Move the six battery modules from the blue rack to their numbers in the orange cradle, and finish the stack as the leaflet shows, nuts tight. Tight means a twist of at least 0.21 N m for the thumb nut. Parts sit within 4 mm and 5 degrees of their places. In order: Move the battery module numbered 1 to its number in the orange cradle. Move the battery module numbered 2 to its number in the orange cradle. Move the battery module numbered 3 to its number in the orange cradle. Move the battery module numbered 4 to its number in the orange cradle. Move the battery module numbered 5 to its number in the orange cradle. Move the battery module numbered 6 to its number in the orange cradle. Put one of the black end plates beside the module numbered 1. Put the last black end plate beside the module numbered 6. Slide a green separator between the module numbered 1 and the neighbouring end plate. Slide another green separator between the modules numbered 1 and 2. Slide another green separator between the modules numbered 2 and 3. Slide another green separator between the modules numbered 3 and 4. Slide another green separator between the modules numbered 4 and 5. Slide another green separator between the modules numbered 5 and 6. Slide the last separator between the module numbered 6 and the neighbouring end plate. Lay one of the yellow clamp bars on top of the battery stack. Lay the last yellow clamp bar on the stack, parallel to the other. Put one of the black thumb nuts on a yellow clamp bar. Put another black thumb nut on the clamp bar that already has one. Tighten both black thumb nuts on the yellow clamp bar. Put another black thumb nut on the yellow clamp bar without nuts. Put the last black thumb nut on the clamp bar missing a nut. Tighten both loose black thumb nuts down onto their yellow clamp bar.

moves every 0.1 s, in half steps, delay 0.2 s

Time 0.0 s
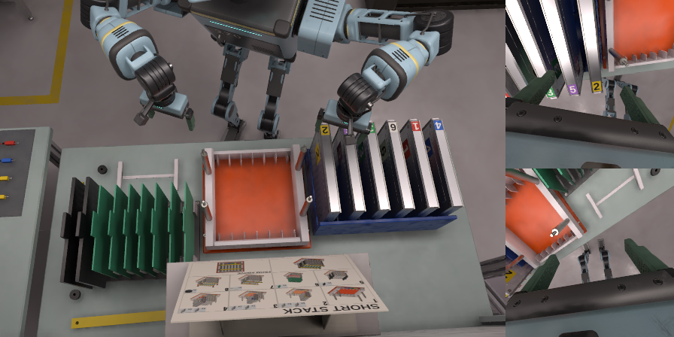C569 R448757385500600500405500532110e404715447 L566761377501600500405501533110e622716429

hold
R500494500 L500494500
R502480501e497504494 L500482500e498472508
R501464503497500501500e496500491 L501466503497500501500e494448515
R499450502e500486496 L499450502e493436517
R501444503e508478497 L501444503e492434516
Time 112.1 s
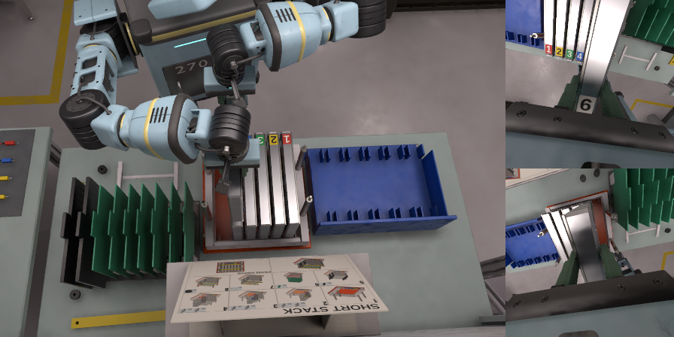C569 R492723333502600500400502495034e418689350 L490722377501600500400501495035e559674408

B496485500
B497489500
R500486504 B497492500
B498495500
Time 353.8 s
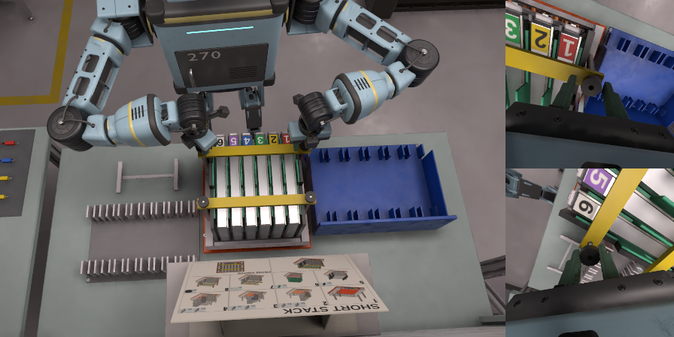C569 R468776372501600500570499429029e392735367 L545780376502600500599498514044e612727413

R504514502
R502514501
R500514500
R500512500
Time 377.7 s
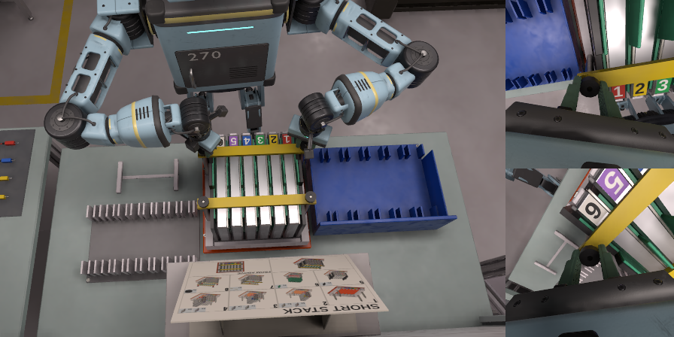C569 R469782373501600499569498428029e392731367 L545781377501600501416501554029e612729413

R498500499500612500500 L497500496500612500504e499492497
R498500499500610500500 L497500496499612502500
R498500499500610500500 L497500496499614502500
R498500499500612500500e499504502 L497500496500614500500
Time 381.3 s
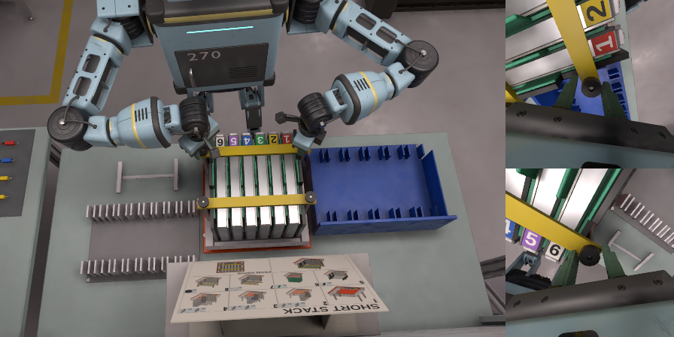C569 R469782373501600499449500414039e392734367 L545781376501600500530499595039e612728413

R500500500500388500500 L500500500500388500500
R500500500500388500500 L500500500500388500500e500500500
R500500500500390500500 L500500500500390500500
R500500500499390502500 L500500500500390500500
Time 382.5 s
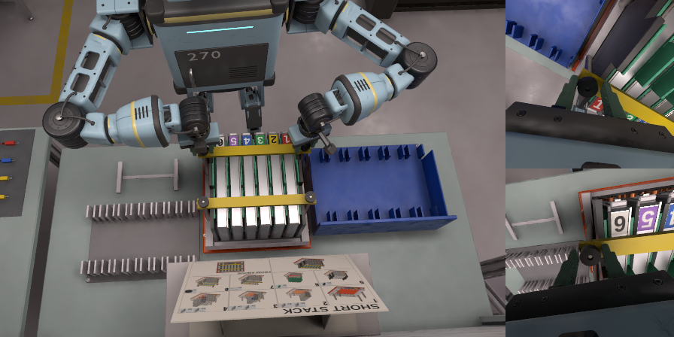C569 R469782372502600499594499535039e391728367 L545781376501600500417501444039e612731413

R500500500500390500500 L500498500498390499500
R500502500500390500500 L499502502500390500500
R500500500500396500500 L500500500500396500500e500500500
R500498500500436500500 L500500500500436500500
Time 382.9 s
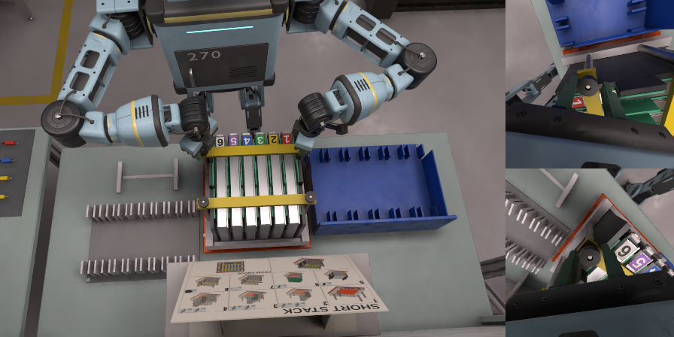C569 R469782372502600499539500592039e391727367 L545781376501600500484500401039e611731413

R500500500500476500500 L500500500500476500500
L500500500500496500500
hold
R500500500500502500484 L500500500500502500484
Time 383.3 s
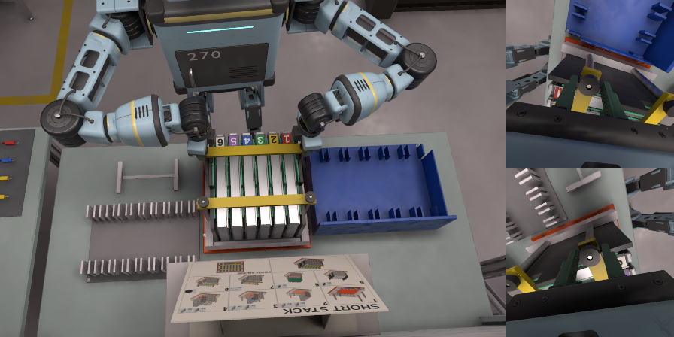C569 R469782372502600499510501600039e391727367 L545781376501600500514500401039e611731413

hold
hold
hold
hold
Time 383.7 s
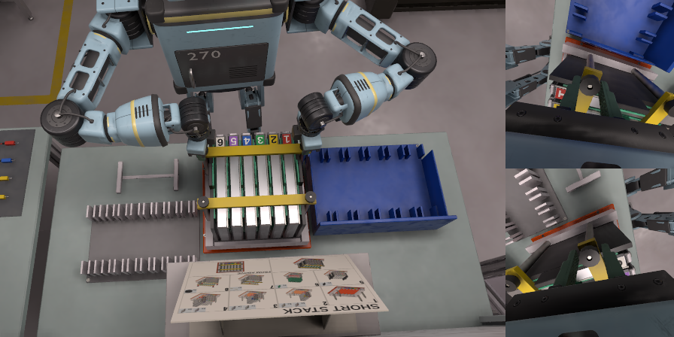C569 R469782373502600499511501599033e391727367 L545781377501600501513500401031e611731413

L500500496498500499490
R500500500500506500500 L500500496498506499500
R500500500500538500500 L500500496500544500500
R500500500500574500490 L500500496500586500500
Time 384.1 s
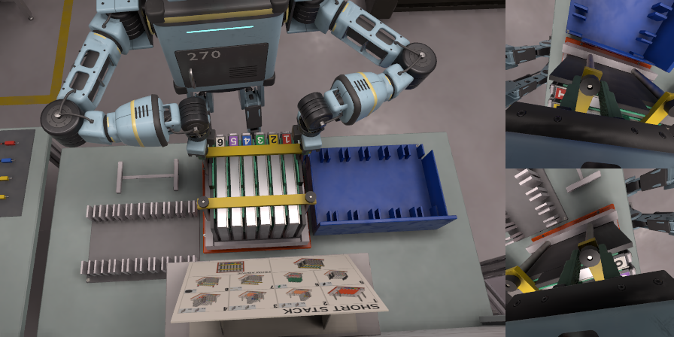C569 R469782372502600499512501599031e391727367 L545781377501600501511500401031e611731413

R500500500500590500500e501500498 L500500496499608502500
R501500498500592500500 L500500496499612502500
R501500498501594498500 L501500494500612500500e501492498
R501500498501594498500 L501500494498612499500
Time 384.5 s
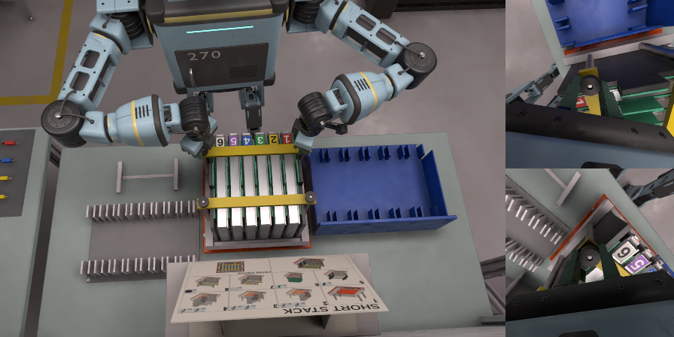C569 R469782373502600499567500575030e391727367 L545781377501600501444501417031e612731413

R501500498500594500500 L499500493500612500500
R501500498500594500500 L499500493500612500500
R501500498500594500500 L497500492499612502500e499492497
R499500497500592500500 L497500492499610502500
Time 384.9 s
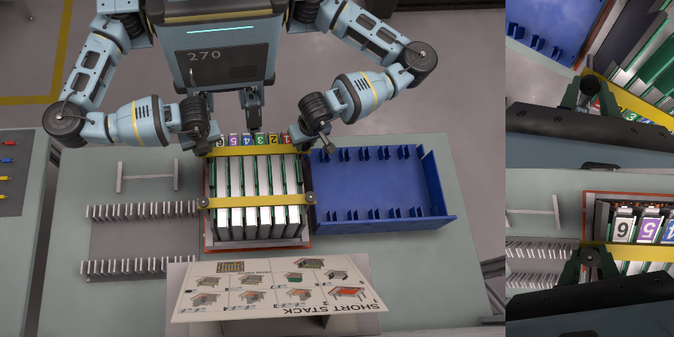C569 R469782373502600498599499513030e391729367 L545781377502600501401502485031e612730413

R499500497501594498500 L497500496498612499500
R499500497501594498500e499502502 L497500496498612499500
R498500499500594500500 L497500496500612500500
R498500499500594500500 L497500496500612500504
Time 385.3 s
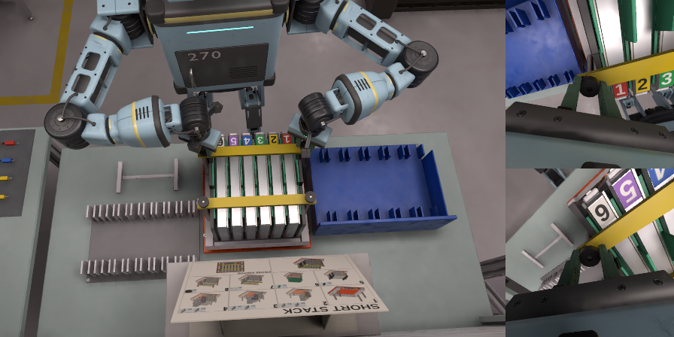C569 R469782373502600499585498447030e392731367 L545781377501600500422501562029e612729413

R498500499500596500500 L497500496500614500500e499494497
R498500499500594500500 L497500496500612500500
R498500499500592500500 L497500496500610500500
R498500499500594500500 L497500496500612500500
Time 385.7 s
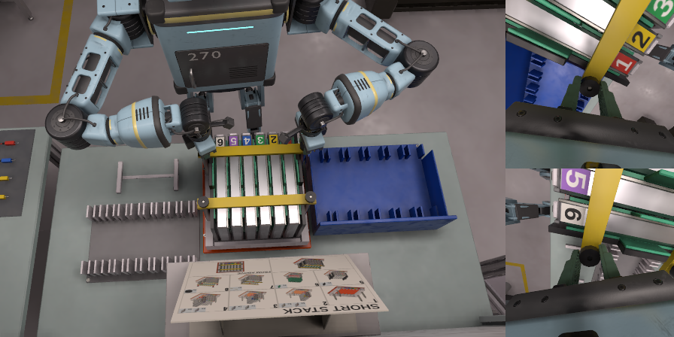C569 R469782373502600499530499405030e392732367 L545781377502600500492500600029e612728413

R498500499500594500500 L497500496500612500500e501494498
R497500501500594500500 L497500496500612500500
R497500501500594500500e499502502 L497502496502612501500
R497500501500592500500 L497502496502612501500
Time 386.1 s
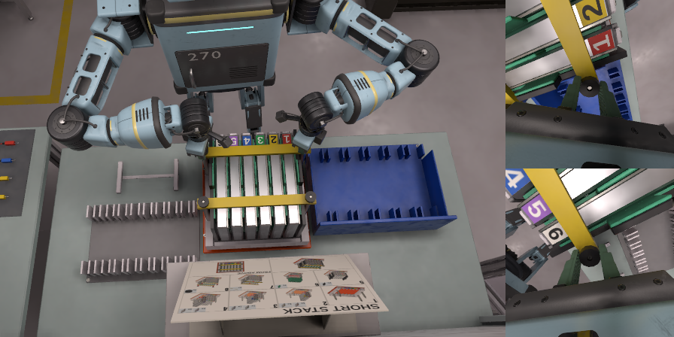C569 R469782372502600499462500408030e392734367 L545781377502600500567499574029e612728413

R499500502500594500500 L497502496500614500500
R499500502500594500500 L497502496500612500500
R499500502500594500500 L496502495500612500500e499492497
R499500502500594500500 L496502495499612502500
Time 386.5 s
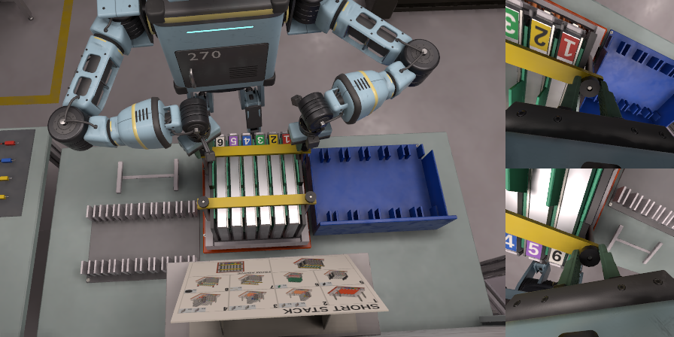C569 R469782372502600499411501454030e392736368 L545781377502600501600498501029e612727413

R499500502500592500500 L496502495499612502500
R500500500501586498500 L496502495499604502500
R500502500500554500500 L496500495499566502500
R500502500500520500500 L496500495499526502500
